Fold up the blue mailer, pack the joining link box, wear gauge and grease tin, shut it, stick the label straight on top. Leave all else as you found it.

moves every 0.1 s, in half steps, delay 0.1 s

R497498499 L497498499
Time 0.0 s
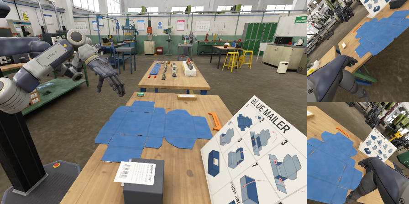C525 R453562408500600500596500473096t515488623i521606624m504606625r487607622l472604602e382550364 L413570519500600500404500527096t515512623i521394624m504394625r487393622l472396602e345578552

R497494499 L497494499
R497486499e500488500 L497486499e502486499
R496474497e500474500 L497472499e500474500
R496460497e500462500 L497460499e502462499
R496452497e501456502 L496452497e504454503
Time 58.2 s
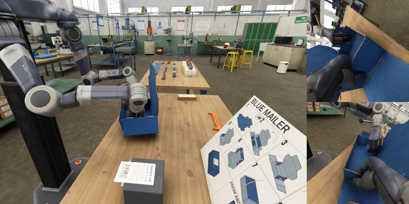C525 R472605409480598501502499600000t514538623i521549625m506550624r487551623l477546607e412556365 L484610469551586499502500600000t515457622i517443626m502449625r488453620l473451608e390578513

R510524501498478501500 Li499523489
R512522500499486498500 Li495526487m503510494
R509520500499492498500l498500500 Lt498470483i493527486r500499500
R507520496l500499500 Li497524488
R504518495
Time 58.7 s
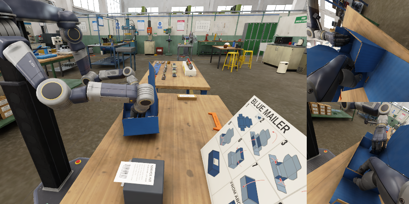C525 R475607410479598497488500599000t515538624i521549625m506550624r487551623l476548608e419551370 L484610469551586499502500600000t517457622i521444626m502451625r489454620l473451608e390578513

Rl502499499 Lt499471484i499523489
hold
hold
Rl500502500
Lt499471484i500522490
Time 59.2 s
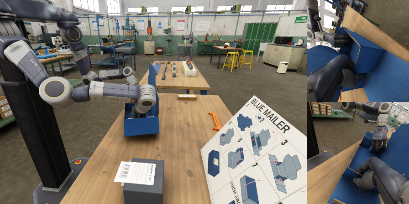C525 R476608411479598497487500599000t515538624i521549625m506550624r487551623l478548608e420550371 L484610469551586499502500600000t516457622i519443626m502451625r489454620l473451608e390578513

R492512493501504497500 L503504496
R483512493501510497500l495504501 L511504494501504502500
R473512492500514500500 L514504492501506502500i498525488m503509495
R468514492500516500500 L514504492501508502500
R468514492500516500500 L516506496500508500500
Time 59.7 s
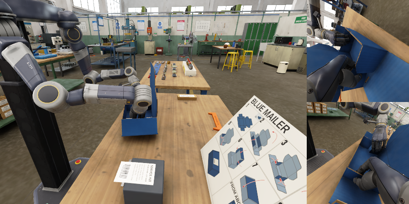C525 R474608410479598499495500600000t515538624i521549625m506550624r487550623l474553609e416553368 L487609468550587498505500600000t517457622i520443626m503450625r489453620l473451608e393577515

R468514492500516500500 L515506499500506500500i500523489m502508496
R468514492498516501500i498476487r501494497l500499500 L512506500500506500500
R468516492498514501500 L510506501500508500500
R472516495498512501500t505539477r501497498 L507506501500508500500t498472484i501521490m500507496
R477516495498508501500 L504506503500506496500
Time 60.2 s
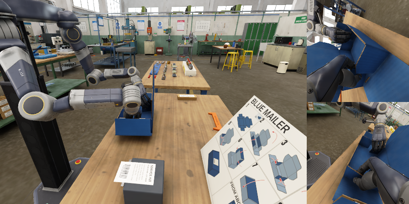C525 R468607409479598503510499599000t515538623i521550625m506549624r487547621l473553609e406560365 L489609466550586494512501599000t516456622i518443626m505448626r488452620l473451608e398575518

L499508503499506487500
R486516496i498474486r500498499l500499500 L497510499496508477500t498473485i498525489m500509496r500502499
L496510497496508468500
L495508498494508464500
L495508498493508463500t498473485i500522490m501510495r501504498
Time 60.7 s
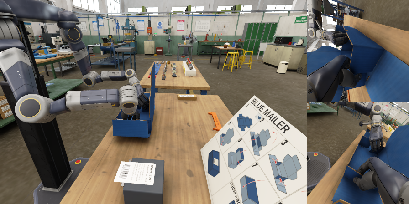C525 R467607409479598503513499599000t515538623i521550626m506550624r487548621l473552609e403562364 L489610466567573486519501598000t515456622i519444626m504448627r488451621l473451608e388578513

L495506496495508462500
L495504496497504470500t498473485m501510494r501505497l502500500
R493514495499500498500 L496502497499502485500t497473485i501520491
L499504498m500509495
Li502519492
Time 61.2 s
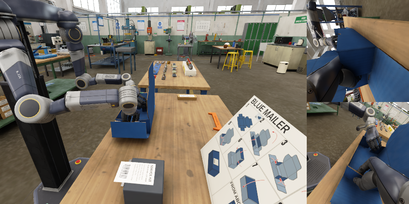C525 R466607409479598504513499599000t516538623i521550626m506550624r487548621l473552609e403562364 L489609466579559482522500598000t515456622i517444626m505448627r488450621l473449609e381580507

Rt504539477r501498500l500499500 Li503517493
Li501519492m500510494
Li499522490
Li503518493m501511494
Rt502530485i498480490m499494496r500498499l500499500
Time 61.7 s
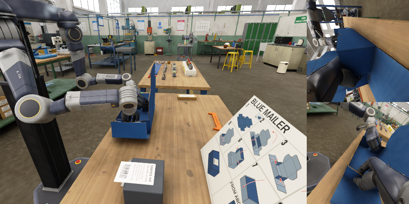C525 R466607409479598504513499599000t515538623i521550626m506550624r488549622l473551609e403562364 L489609466578560482522500598000t515456622i518444626m503448627r488450621l473449609e382579507

Rt500511496i499493497m500498499r500499500l500499500 Lt496474486i500521491
Rt500499500i500501500m500501500r500501500l500501500 Li499522490m500509495
Rt500498500i500502500m500502500r500502500l500503500
Rt500497500i500503500m501503500r500504500l500505500 Li501520491r501506497
R494506497t500497500i500504500m501504500r500505500l500505500
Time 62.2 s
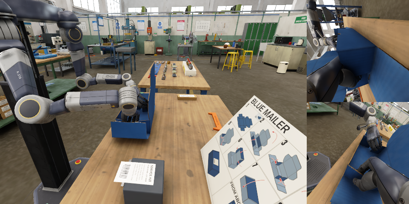C525 R466609409479598503513500599002t515535624i521553626m505552624r487551622l473553609e402563364 L489609465578559482522500597000t515456622i517444626m505447627r488450621l473449609e382580507

Rt500489500i500515500m500513501r500516500l499515500 Li502518493
Rt500482501i500519500m499518501r500526500l499520501 Lt496474486i503516494r501507496
Rt500476501i500525500m499520501r500526499l500521501
Rt500474500i500526499m499528500r500525499l500523499 Li502518492m500510494l502501499
Rt500474499i500527499m499523501r500520500l499522496
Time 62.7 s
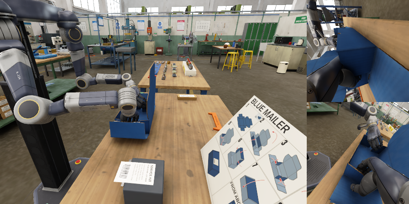C525 R466609408480598503513500599048t515513625i521578626m505574625r487580622l473578610e402563364 L489609465579559482523500597000t515456622i518444626m505447627r488449621l473449609e382580507

Rt500479498i500523498m499527500r500524500l500518495
Rl500512495
Rt500493499r500509499l500508496 Li502518493l501500500
Rl500505497
hold
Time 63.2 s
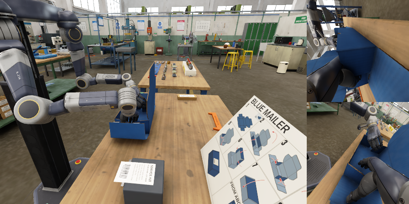C525 R466609408480598503513500599096t515487623i521605624m504606626r487607622l473601604e402563364 L489609465578559482523500597000t515456622i518444626m506447627r488449621l474448609e382580507

Rt500501500
Lt495475486i501519492
R498498501
R498490501499500498500
R498476501499500494500 Li503517493
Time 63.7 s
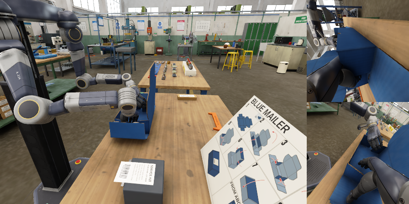C525 R466609408480598503513500599096t515487623i521605624m504606626r487607622l473603603e402563364 L489609465578559482523500597000t514456622i517444626m505447627r488449621l474448609e382580507

R496460500499500489500
R496446500499500485500
R496440500498500483500 Li500520491r501508495
R496440500498500483500
R500444496500502484500e491498487
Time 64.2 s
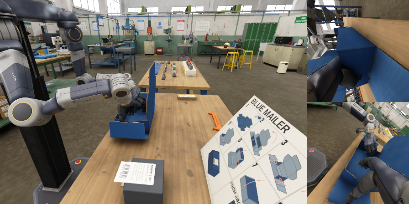C525 R465594408494600501513500599096t515487623i521605624m504606626r487607622l473603603e398564362 L489609465579559482523500597000t515456622i521444626m506447627r489449621l474448609e382580507

R504448491505506484500e488498486 Li499521491
R507448485508508482500
R511448478513512482500
R514450472516514480500 Lt494475487i502518493
R516450471518516479500
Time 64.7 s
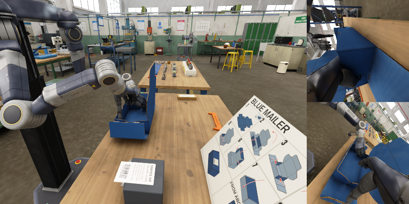C525 R469580403512599510521488597096t515487623i521605624m504606626r487607622l473603603e393565360 L489609465578559482523500597000t514456622i518444626m506447627r489449621l474448609e382579507

R518450467520518478500
R518454467519516480500 Li500520491
R512472480511510487500
R503490494504504495500 Li498522490l500501500
Li496523489
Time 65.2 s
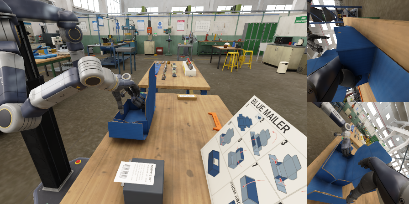C525 R473571398527594520529472592096t515487623i521606624m504606626r487607622l472603603e389567360 L489609465578559482523500597000t516457622i524445626m506447627r489449621l474448609e382579507

hold
Li498520491
Li500518492l501502499
R499500503 Li499520491
hold
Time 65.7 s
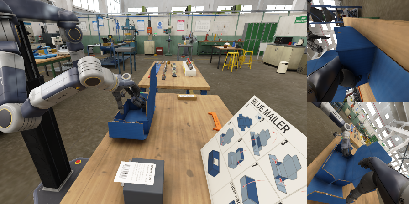C525 R473571398527594521529472591096t515487623i521606624m504606626r487607622l472603603e389567360 L489609465578559482523500597000t514457622i517445626m506447627r489449621l473448609e382579507

R497500504 Li503515494m499511494
Li502517493r501509495
R498500501
Lt496475486i500519491m502513492
Li499521490m502514492
